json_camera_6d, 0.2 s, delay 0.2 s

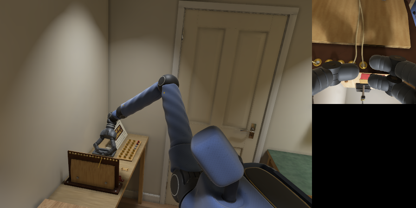R -344 329 1501, -18 91 -39, 98 13 -15, 13, tips 0 -19 158, 15 17 160, -15 17 160. Base. Camera 1073, 7 -94 -33
{"arm": {"position": [-0.344, 0.329, 1.501], "rotation": [0.084, 0.405, 0.910, 0.980, 0.130, -0.148], "gripper": 0.013, "thumb": [0.000, -0.019, 0.158], "index": [0.015, 0.017, 0.160], "middle": [-0.015, 0.017, 0.160]}, "base": [0.000, 0.000, 0.000]}

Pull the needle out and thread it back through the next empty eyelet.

{"arm": {"position": [-0.345, 0.317, 1.493], "rotation": [0.128, 0.106, 0.986, 0.982, 0.127, -0.141], "gripper": 0.013, "thumb": [0.000, -0.018, 0.159], "index": [0.015, 0.017, 0.160], "middle": [-0.015, 0.017, 0.160]}, "base": [0.000, 0.000, 0.000]}
